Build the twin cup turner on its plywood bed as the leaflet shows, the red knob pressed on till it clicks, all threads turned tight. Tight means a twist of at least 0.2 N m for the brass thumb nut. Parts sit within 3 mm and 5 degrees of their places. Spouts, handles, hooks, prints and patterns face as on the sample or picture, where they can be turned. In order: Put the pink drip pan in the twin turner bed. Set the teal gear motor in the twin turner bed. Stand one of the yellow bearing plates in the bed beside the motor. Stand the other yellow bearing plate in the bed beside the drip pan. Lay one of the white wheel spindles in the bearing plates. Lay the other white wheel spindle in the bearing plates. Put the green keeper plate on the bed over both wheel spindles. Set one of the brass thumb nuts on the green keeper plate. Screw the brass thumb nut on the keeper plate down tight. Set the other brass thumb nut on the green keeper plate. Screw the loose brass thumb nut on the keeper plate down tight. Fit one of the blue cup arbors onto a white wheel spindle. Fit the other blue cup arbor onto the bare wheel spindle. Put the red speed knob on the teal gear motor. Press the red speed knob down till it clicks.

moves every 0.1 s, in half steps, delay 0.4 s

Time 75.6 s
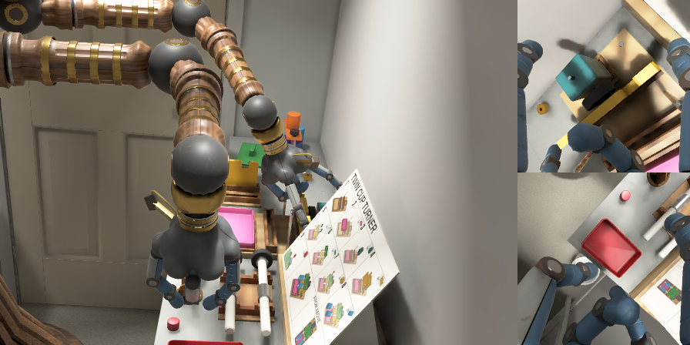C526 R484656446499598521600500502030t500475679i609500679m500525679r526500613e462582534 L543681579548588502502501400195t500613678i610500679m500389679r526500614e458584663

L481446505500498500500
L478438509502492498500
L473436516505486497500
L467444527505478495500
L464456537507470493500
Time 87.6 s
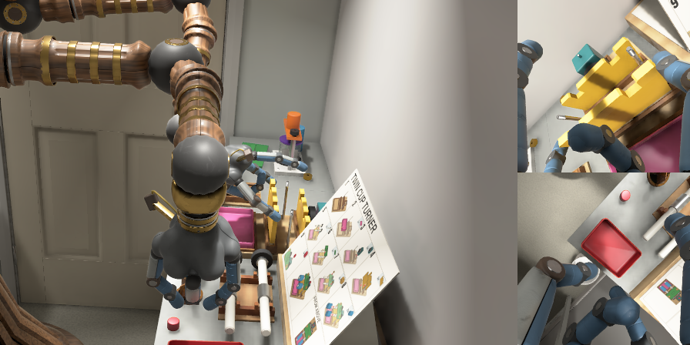C526 R484656446499598521600500502030t500475679i609500679m500525679r526500613e462582533 L522675580582558502502500400168t500594681i610500679m499406683r526500614e458568659

L496508501501502496500
L496510501
L498510500500500498500
L498510502
L498508502
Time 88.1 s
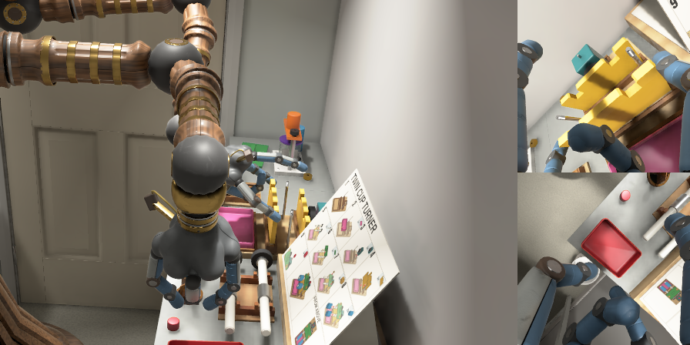C526 R484656446499598521600500502030t500475679i609500679m500525679r526500613e462582533 L522676579582557502502501400168t500594681i610500679m499406683r526500614e458569659

L498508502
L498508502
L498508502
L498508502
L498506502
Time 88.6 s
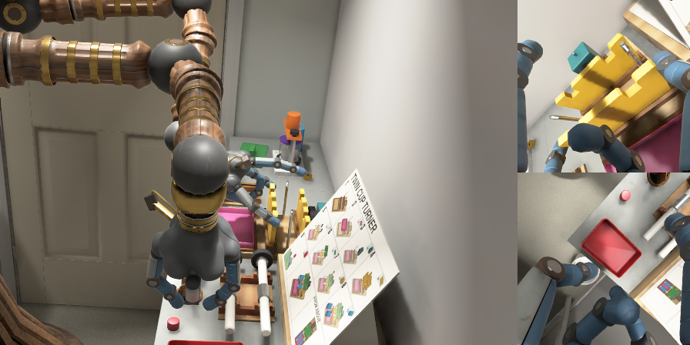C526 R484656446499598521600500502030t500475679i609500679m500525679r526500613e462582533 L522679579583556502501501400168t500594681i610500679m499406683r526500614e458572658

hold
L497502504
hold
Lt500505499i499500499m500497501
Lt500514497i489500503
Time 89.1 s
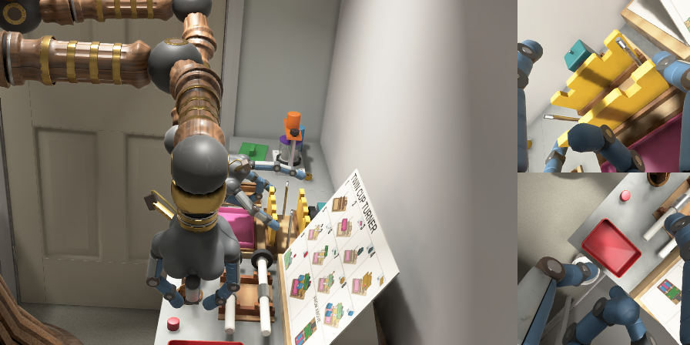C526 R484656446499598521600500502030t500475679i609500679m500525679r526500613e462582534 L522681579583556501502500400168t500593681i610500679m499406683r526500614e459574658

Lt500517496i488500503
Lt500513497i488500503m500493499
L498498502t500508498i491500501m500494497
Lt500503500i493500500m500494496
Lt500498501i493500500m500494496
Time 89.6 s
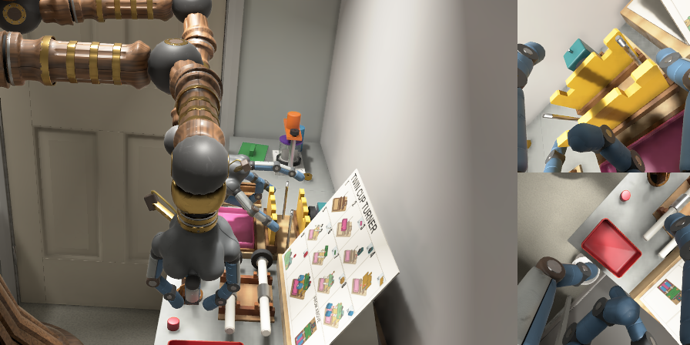C526 R484656446499598521600500502030t500475679i609500679m500525679r526500613e462582533 L522682579583556501502500400180t500602679i604500680m500403684r526500614e459575658

Lt500495502i493500500m500498498
Li493500500
Lt500497501i493500500
Li494500499
Li495500499
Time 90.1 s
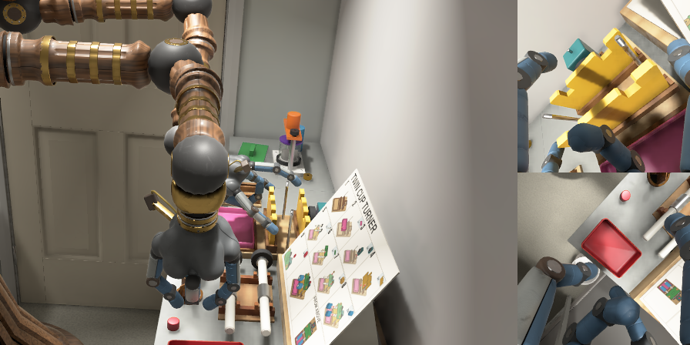C526 R484656446499598521600500502030t500475679i609500679m500525679r526500613e462582533 L522682579583556502501501400195t500611677i590500682m500395680r526500614e459575657

Li495500499
Li495500499
R497498504 Li495500499
R501502520 L492484501i495500499
R506510541 L482468501i496500499e497478504
R512516567 L476458508i497500499e495466505
R515522583 L475454514
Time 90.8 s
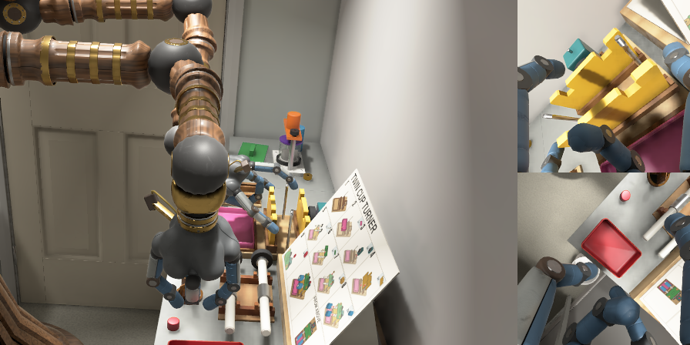C526 R484656446499598521600500502030t500475679i609500679m500525679r526500613e462582533 L522682579583556502501501400192t500607679i578500681m500396679r526500614e459575657

R517526596e482514576 L475456528500500502500
R520528600e478510577 L476462547501502504500
R520528602e473514579 L481470566501502506500
R518528602e470516576 L485476579501502508500e469482592
R518530600e470516572 L489486591500502510500e463498607
